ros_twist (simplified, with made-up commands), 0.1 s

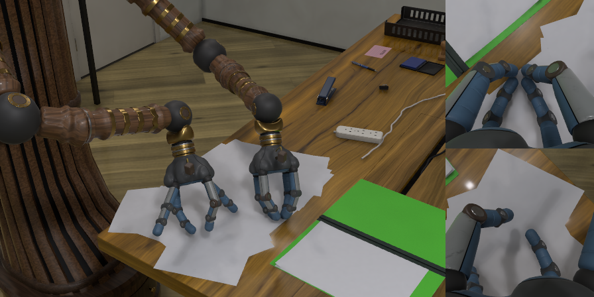R 725 -147 48, 47 -33 -81, -88 -9 -47, 36, tips 0 -28 179, 146 0 158, 0 28 179, -146 0 158. L 850 37 22, 41 -42 -81, -9 -90 42, 14, tips 0 17 179, 17 0 179, 1 -16 178, -16 1 178. Base. Camera 1471 -1064 998, -50 69 -52, 82 58 -2

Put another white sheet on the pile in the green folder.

right_twist: {linear: {x: 0.000, y: 0.000, z: 0.000}, angular: {x: 0.00, y: 0.00, z: 0.00}}
right_gripper: {position: 0.036}
right_thumb: {thumb_x: 0.000, thumb_y: 0.000, thumb_z: 0.000}
right_index: {index_x: 0.000, index_y: 0.000, index_z: 0.000}
right_middle: {middle_x: 0.000, middle_y: 0.000, middle_z: 0.000}
right_ring: {ring_x: 0.000, ring_y: 0.000, ring_z: 0.000}
left_twist: {linear: {x: 0.000, y: 0.000, z: 0.000}, angular: {x: 0.00, y: 0.00, z: 0.00}}
left_gripper: {position: 0.017}
left_thumb: {thumb_x: 0.000, thumb_y: 0.000, thumb_z: 0.000}
left_index: {index_x: 0.000, index_y: 0.000, index_z: 0.000}
left_middle: {middle_x: 0.000, middle_y: 0.000, middle_z: 0.000}
left_ring: {ring_x: 0.000, ring_y: 0.000, ring_z: 0.000}
cmd_vel: {linear: {x: 0.000, y: 0.000}, angular: {z: 0.00}}
